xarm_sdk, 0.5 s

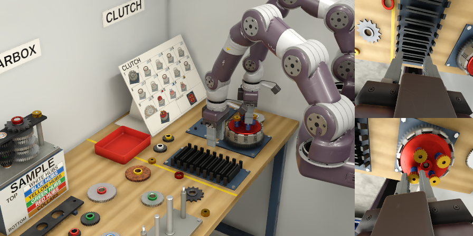R 373 -189 123, 0 1 -100, 29 -96 -1, 24. L 427 14 135, -1 0 -100, -14 -99 0, 45. Base. Camera -35 1343 1019, 36 -79 -50, -91 -41 0
right.set_servo_cartesian([373.4, -188.7, 123.0, -179.7, -0.1, 16.6])
right.set_gripper_position(213)
left.set_servo_cartesian([427.2, 13.9, 135.2, 179.9, 0.5, -8.0])
left.set_gripper_position(408)
base.move(0.0, 0.0, 0.0)

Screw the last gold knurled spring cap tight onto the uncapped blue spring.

right.set_servo_cartesian([373.0, -188.9, 119.8, -179.7, -0.2, 16.6])
right.set_gripper_position(0)
left.set_servo_cartesian([427.0, 13.9, 135.2, 180.0, 0.5, -7.9])
base.move(-0.1, 0.0, 0.0)
